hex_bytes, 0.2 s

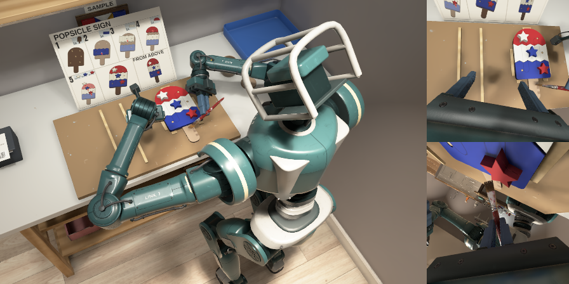R 12 1050 862, 14 32 -94, 69 64 33, 11. L -187 1009 786, -11 87 49, 98 1 21, 93. Base. Camera 1158, 3 82 57, 100 -4 0

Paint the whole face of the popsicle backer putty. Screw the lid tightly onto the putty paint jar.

80882785A800800800FFF800800800800800800274800800800
